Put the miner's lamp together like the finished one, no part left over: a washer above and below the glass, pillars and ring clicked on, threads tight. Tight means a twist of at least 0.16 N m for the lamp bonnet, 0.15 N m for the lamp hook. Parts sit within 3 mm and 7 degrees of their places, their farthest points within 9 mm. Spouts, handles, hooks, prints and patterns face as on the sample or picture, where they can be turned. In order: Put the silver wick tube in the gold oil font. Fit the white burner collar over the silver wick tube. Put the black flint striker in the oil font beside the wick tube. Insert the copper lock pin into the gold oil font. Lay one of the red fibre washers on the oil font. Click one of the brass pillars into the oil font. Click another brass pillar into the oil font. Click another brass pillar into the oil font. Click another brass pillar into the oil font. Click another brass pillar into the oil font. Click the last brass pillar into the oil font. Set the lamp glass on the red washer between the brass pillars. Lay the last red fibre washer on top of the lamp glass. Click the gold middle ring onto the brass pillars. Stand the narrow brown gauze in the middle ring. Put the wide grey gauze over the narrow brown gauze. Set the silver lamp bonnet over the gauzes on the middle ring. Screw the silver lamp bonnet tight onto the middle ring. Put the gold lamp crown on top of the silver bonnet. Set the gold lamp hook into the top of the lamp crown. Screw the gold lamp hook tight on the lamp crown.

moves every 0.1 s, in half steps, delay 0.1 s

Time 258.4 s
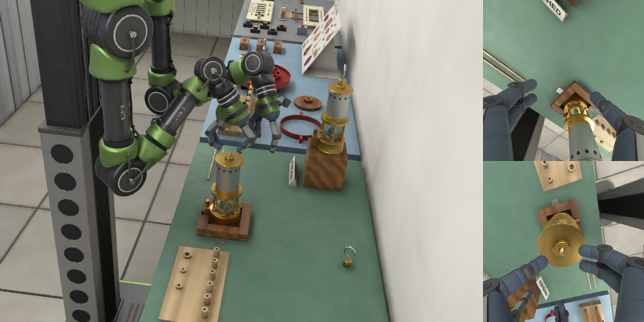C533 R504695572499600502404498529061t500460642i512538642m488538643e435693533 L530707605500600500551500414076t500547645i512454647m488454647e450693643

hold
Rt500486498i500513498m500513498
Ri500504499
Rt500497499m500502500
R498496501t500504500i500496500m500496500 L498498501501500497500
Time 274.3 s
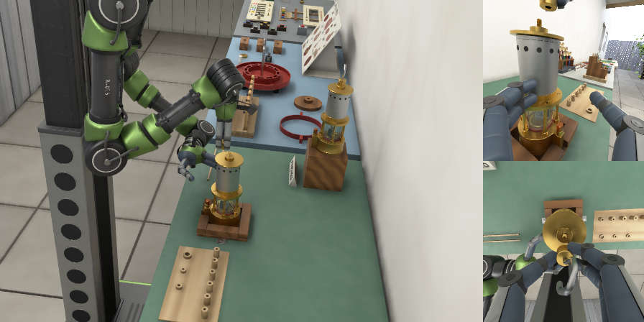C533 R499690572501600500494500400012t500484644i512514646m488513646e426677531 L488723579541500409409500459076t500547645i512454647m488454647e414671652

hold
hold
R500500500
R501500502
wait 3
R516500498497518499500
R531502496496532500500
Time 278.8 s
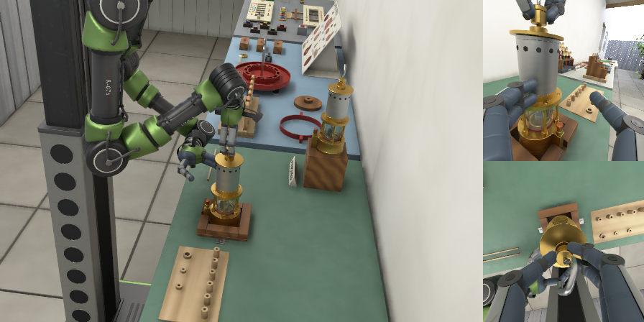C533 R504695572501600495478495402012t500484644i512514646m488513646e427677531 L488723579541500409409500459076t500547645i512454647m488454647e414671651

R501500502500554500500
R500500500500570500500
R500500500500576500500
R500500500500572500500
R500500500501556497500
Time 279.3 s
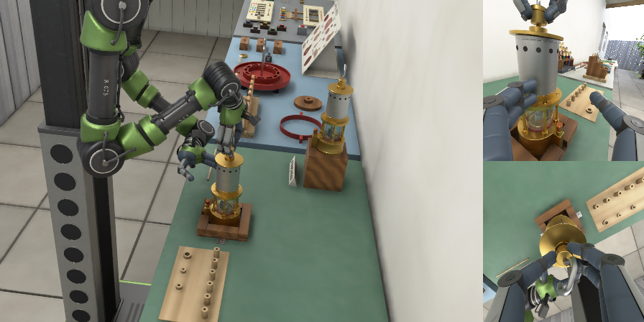C533 R504695572498600495440495420012t500484644i512513646m488513646e424676528 L488723579541500409409500459076t500547645i512454647m488454647e414671651

R500498500501532497500
R500498500499514498500
hold
hold
hold
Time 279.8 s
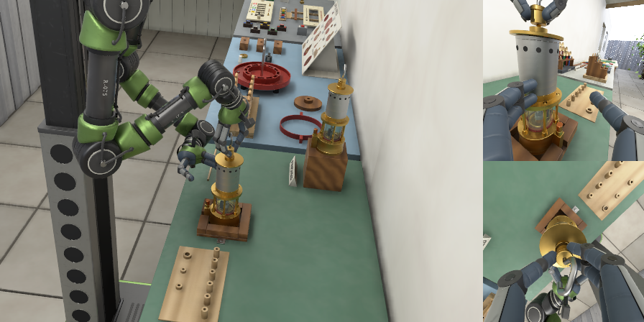C533 R504695572498600496425496434012t500484644i512513646m488513646e423676527 L488723579541500409409500459076t500547645i512454647m488454647e414671651

Rt500509497i500490496m500493497 L501504497
R500494500502498499500t500499500i500499500m500499500 L502508495
R500484496507490495500t500499500i500501500m500501500 L502510495
R501474491514480488500t500498500i500502500m500502500 L501510497
R502470484528462478500t500497499i500503499m500503499 L500508500
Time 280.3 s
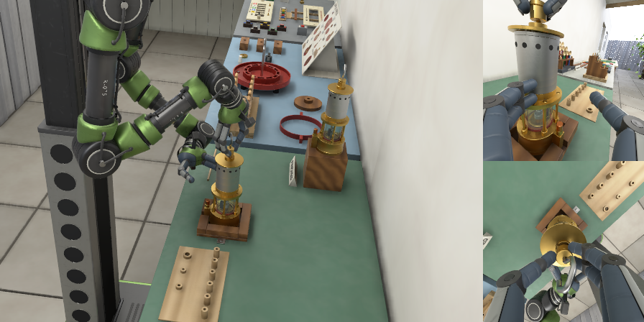C533 R504694571500600498427498431017t500482645i512516647m488515647e423676527 L488724578541500409409500459076t500547645i512454647m488454647e415672652

R503470477540448471500t500492500i500509500m500508500 L498508501
R504478472550440469500t500487501i500514500m500515500 L498508501
R505484474553440472500t500490501i500512500m500512500
R503490481547448476500m500507500 L500506500
R504492488536460483500t500498500
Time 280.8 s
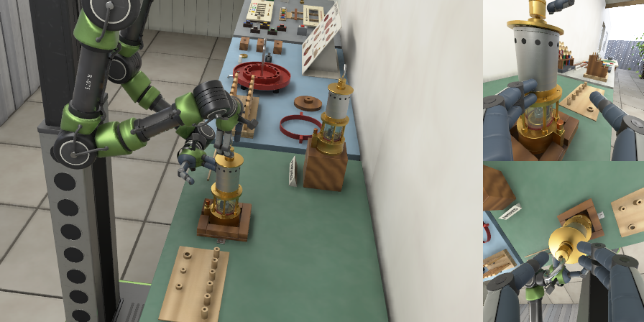C533 R505689567514594531461534415043t500470645i512529646m488529646e411674533 L488725578541499409409501459076t500547645i512454647m488454647e416672651

R501496493522476491500
Rt500499500i500501500
hold
hold
hold
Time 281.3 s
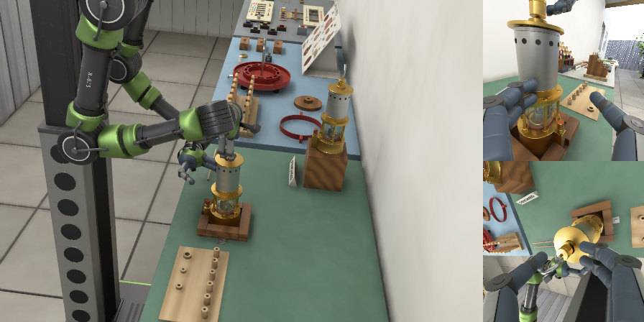C533 R505688566513588545475547415046t500468645i512531646m488530646e413674538 L488725578541499409409501459076t500547645i512454647m488454647e416672652

R504500494
R505500487
R505500474
R497500467
R484500467
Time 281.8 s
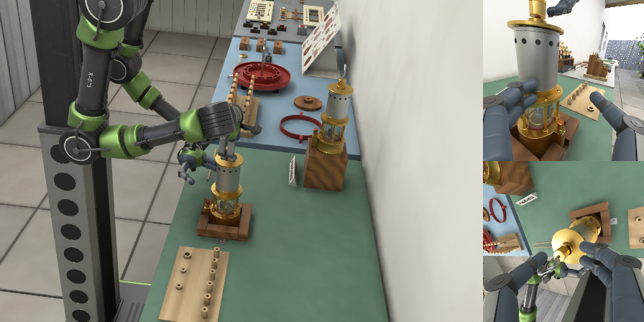C533 R506688563514588545475547415046t500468645i512531646m488530646e414675539 L488725578541499409409501459076t500547645i512454647m488454647e416672652

R472500475
R464500487
R461500499
R461500512t500501500
R468500522 Lm500499500
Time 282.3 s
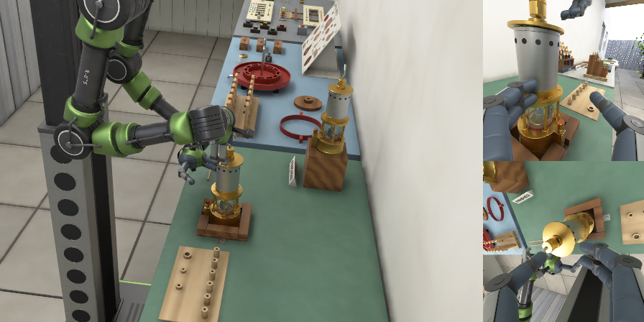C533 R499688560514588545475547415046t500467646i512531646m488530646e408673542 L488725578541499409409501459076t500547645i512454647m488454647e416672652

R479500533t500501500
R490500539
R509500537
R524500531t500498500
R536500520
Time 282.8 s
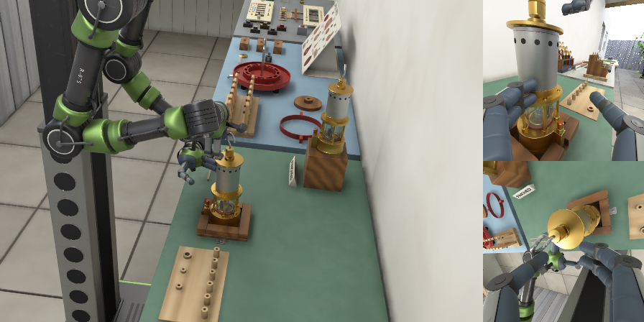C533 R497689567513588545475547415044t500470645i512531646m488530646e404671540 L488725578541499409409501459076t500547645i512454647m488453647e416672651

R542500507t500497500
R540500492
R535500481
R525500470
R511500463
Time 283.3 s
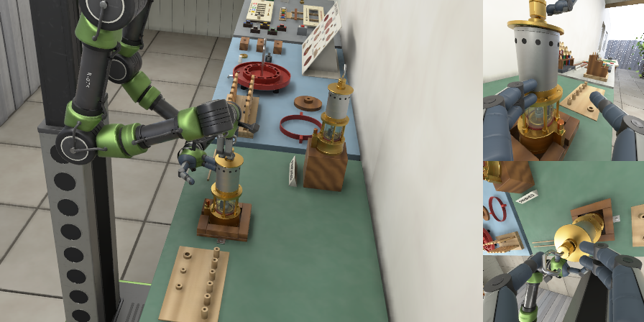C533 R506689566513588545475547415048t500466645i512531646m488530646e413674538 L488725578541499409409501459076t500547645i512454647m488454647e416672651

R495500461t500501500
R481502465
R469502476t500503500
R463500489
R460500503t500504500
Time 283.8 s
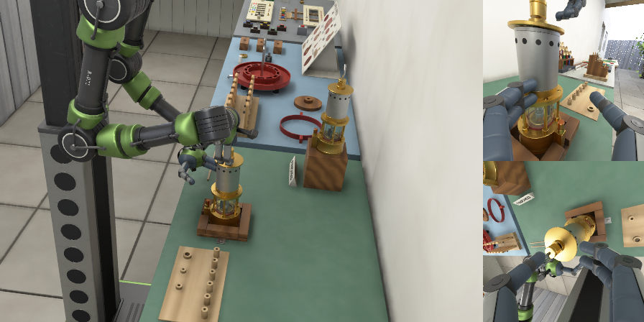C533 R503689560514588545475547415048t500466646i512531646m488530646e412674541 L488725578541499409409501459076t500547645i512454647m488454647e416672652

R463500515
R470500527
R480500536 L498504501
R498500538
R514498535t500498500
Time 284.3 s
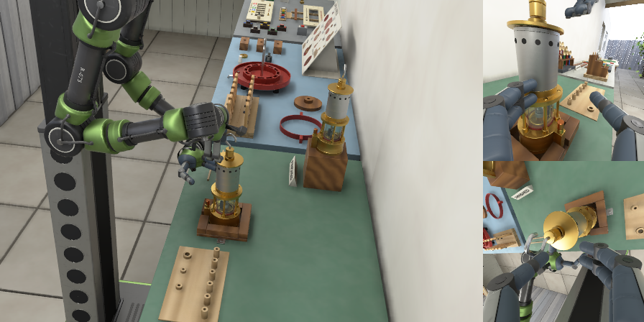C533 R497689564513588545475547415043t500471645i512531646m488530646e404671542 L488725578541499409409501459076t500547645i512454647m488454647e416672652

R523500525
R524500516t500497500
Rt500496500
R508500503
Rt500497501
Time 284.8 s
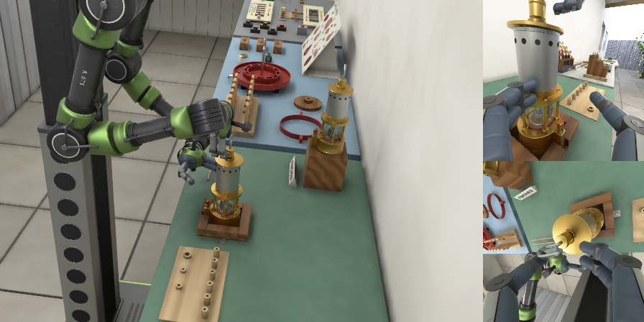C533 R500689568513588545475547415046t500468645i512531646m488530646e407673538 L488725578541499409409501459076t500547645i512454647m488454647e416672652

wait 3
Rt500501500
R502500499 Lm500501500
hold
Rt500502499
hold
hold
R508500499
R516500498t500502500
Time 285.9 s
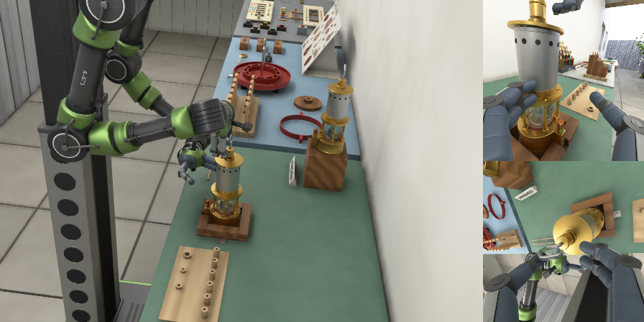C533 R500689568513588545475547415046t500467645i512531646m488530646e407673538 L488725578541499409409501459076t500547645i512454647m488454647e416672652

R526500494
R531502485
R529502475
R520502466
R504500462
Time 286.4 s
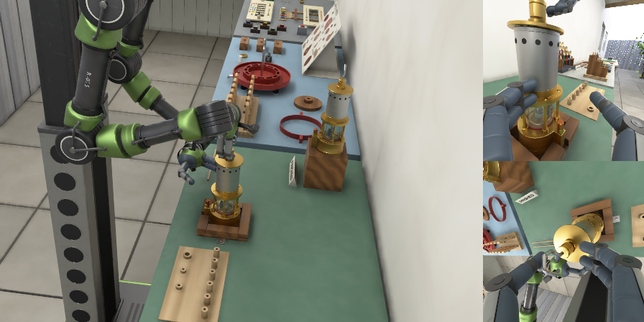C533 R506689566513588545475547415046t500468646i512531646m488530646e413675538 L488725578541499409409501459076t500547645i512454647m488454647e416672652

R488500461
R473500470
R465500482 Lm500499500
R460500497
R461500510
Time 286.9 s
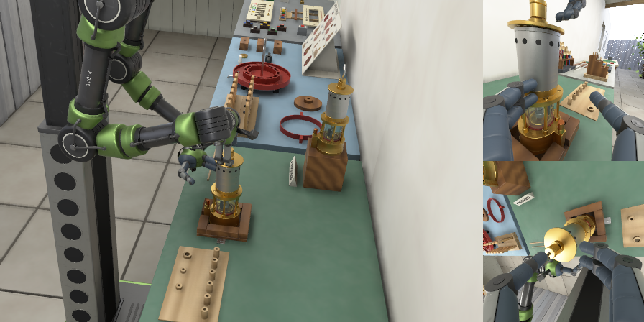C533 R502689559514588545475547415046t500468646i512531646m488530646e410673542 L488725578541499409409501459076t500547645i512454647m488454647e416672652

R467500525
R476500536
R493500540
R510500539t500498500
R526500531t500497500
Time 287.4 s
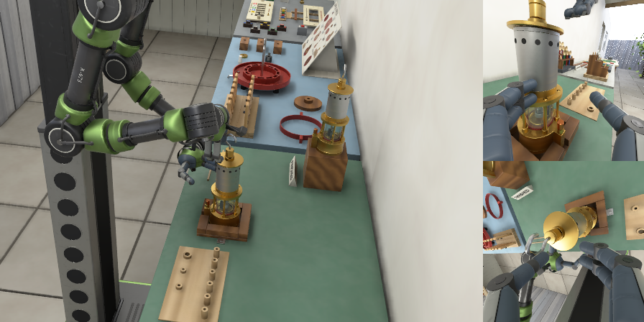C533 R497689565513588545475547415043t500471645i512531646m488530646e404672540 L488725578541499409409501459076t500547645i512454647m488454647e416672652

R536500520t500497500
R541500505t500496500
R540500492t500497501
R534500477t500497501
R523500467
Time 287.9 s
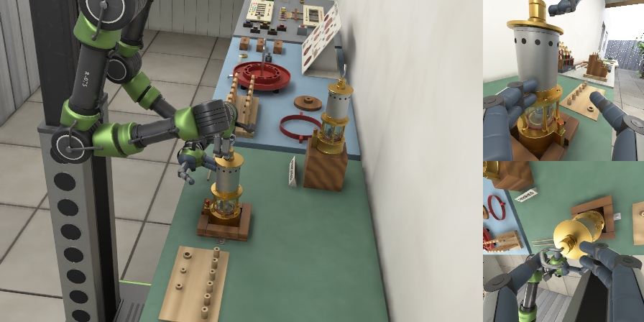C533 R503689568513588545475547415046t500467645i512531646m488530646e410674538 L488725578541499409409501459076t500547645i512454647m488454647e416672652

R507500460t500501500
R492502460
R476502469t500503499
R466500480t500504499
R459500495t500504499
